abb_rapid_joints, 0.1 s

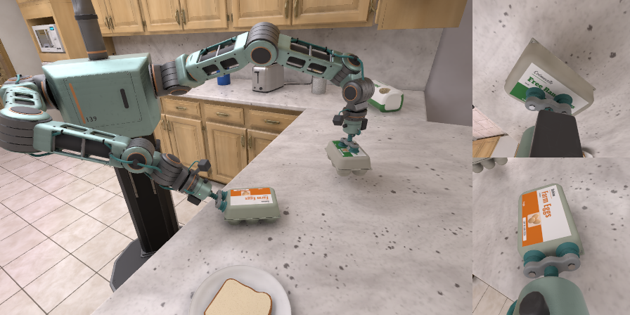R joints 89 -17 68 71 20 5 103, 485 322 55, 17 75 -64, 98 -22 0, 40. L joints 120 43 -57 55 -51 -47 80, 410 763 116, 0 0 -100, 99 15 0, 0. Torso joints 751. Camera 1056 246 517, -86 18 -48, 24 97 -6
T_ROB_R: MoveAbsJ [89.0,-16.7,67.6,71.3,19.8,5.1,102.6], vmax, fine, tool0;
T_ROB_R: g_MoveTo 40.0;
T_ROB_L: MoveAbsJ [120.3,43.1,-56.6,55.3,-51.5,-47.4,80.1], vmax, fine, tool0;
T_ROB_L: g_MoveTo 0.0;
Set_torso [750.7];

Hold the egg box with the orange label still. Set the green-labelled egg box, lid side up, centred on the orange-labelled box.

T_ROB_R: MoveAbsJ [89.0,-16.6,67.6,71.5,19.8,5.3,102.6], vmax, fine, tool0;
T_ROB_L: MoveAbsJ [120.6,42.9,-56.8,55.5,-51.6,-47.5,80.1], vmax, fine, tool0;
